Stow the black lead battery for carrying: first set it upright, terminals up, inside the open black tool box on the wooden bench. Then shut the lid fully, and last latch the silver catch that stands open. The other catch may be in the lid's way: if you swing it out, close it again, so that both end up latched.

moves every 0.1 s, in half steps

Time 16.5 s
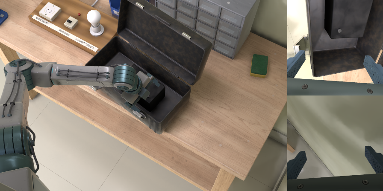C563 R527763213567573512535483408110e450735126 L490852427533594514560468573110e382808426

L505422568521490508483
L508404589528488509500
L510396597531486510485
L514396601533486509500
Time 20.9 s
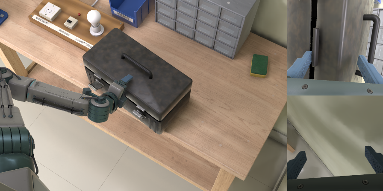C563 R527763213567573512535483408110e450735126 L469850437535560572539421547085e362809418

L499508498
L500506500
L498508501
L498506501
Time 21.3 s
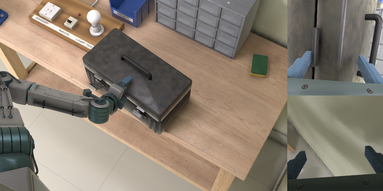C563 R527763213567573512535483408110e450735126 L469852437535560572539421547086e362812416

L498508501502500499500
L500506500
L500504500
hold
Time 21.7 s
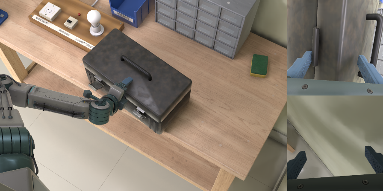C563 R527763212567573512535483408110e450735126 L469854437535559572539420546085e361814414

hold
hold
hold
L501498478498504496510
L507496453498508492523
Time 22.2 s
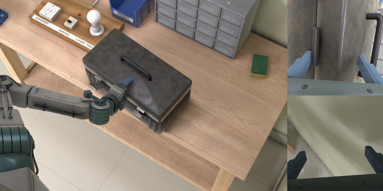C563 R527763213567573512535483408110e450735126 L470854437536559572539420546085e361815414

L515496424498512490500
L524496409499514489525
L542496410498510492500
L555494424499506494500
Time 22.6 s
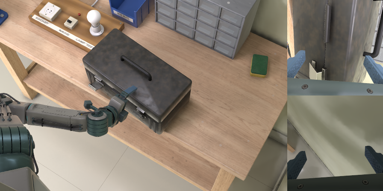C563 R527763213567573512535483408110e450735126 L473854423544558569537419544110e360829399

L556490454
L549484482
L539476508
L532472525
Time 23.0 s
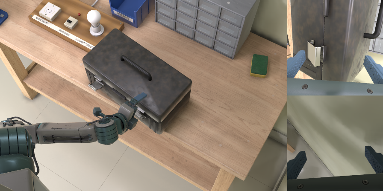C563 R528763212567573512535484408110e450735126 L483851417545557568537418544110e370841386

L524474533
L516480530
L495490513
L472498497
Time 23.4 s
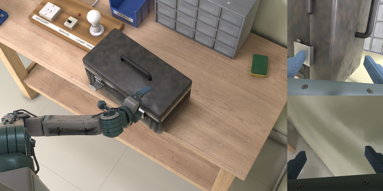C563 R527763213567573512535483408110e450735126 L486848422545558568537418545110e374839392

L453506498503496501500
L437510507506490504500
L421514528511482508500
L405518547514474511500
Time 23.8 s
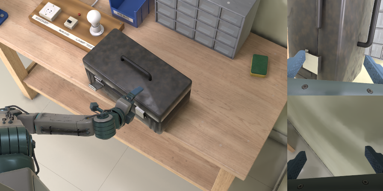C563 R527763212567573512535483408110e450735126 L477850423541556572536418544110e366835394

L393520563518468514500
L386522569518464516500
L383520570520462515500
L382518569518464514500
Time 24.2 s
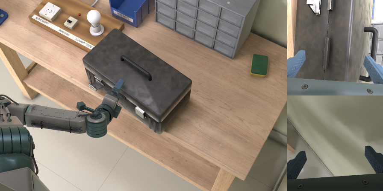C563 R527763213567573512535483408110e450735126 L459854434521551583535416542110e357825401

L387514570514472511500
L400508569511482508500
L423500562
L450492550
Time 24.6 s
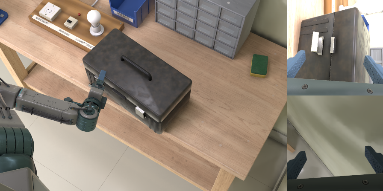C563 R527763212567573512535483408110e450735126 L441856445508545589534415540110e352806415

L478478539
L502464532
L516458530500498500500
L523458529
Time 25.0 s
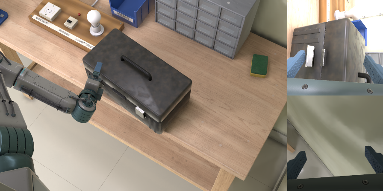C563 R527763213567573512535483408110e450735126 L440851452508545589534415540110e358787428

L523468529
L519478526
L510488517
hold
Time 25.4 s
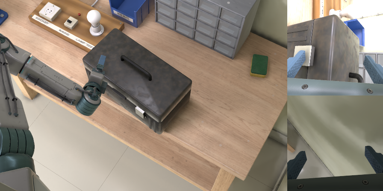C563 R527763213567573512535483408110e450735126 L443847455506546589534416541110e365778434

L503494507502500499500
hold
hold
hold
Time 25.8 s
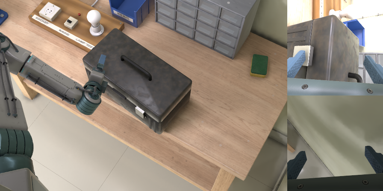C563 R527763212567573512535483408110e450735126 L443847455506546588535416542110e366777435

L497496493502500499500
L492492477500502500500
L482486453496500502500
L474482430495500503500
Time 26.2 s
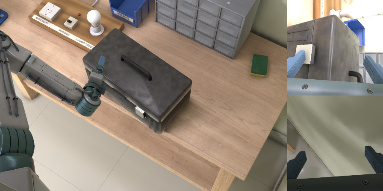C563 R527763213567573512535483408110e449734126 L442846453506547588535417542110e367776435

L468478418494500505500
L467476416494500505500
L472480431494500505500
L480484452
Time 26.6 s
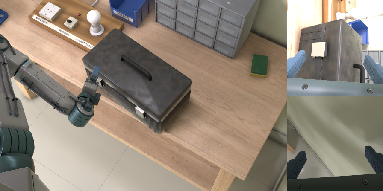C563 R527763212567573512535483408110e450735126 L437843439505551586538419546110e364778434

L488492475
hold
hold
hold
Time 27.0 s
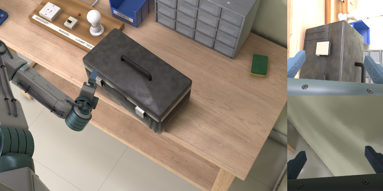C563 R527763213567573512535483408110e450735126 L436842436504552586538420546110e362781432

hold
hold
hold
hold
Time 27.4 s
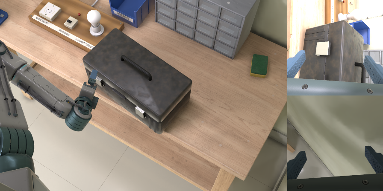C563 R527763212567573512535483408110e450735126 L436842436504552586538420546110e362781432

hold
hold
hold
hold
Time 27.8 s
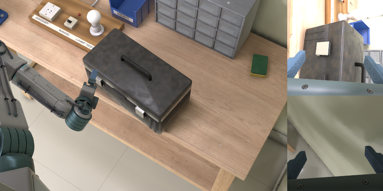C563 R527763213567573512535483408110e450735126 L436842436504552586538420546110e362781432

hold
hold
hold
hold
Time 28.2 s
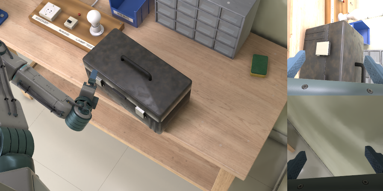C563 R527763213567573512535483408110e450735126 L436842436504552586538420546110e362781432

done
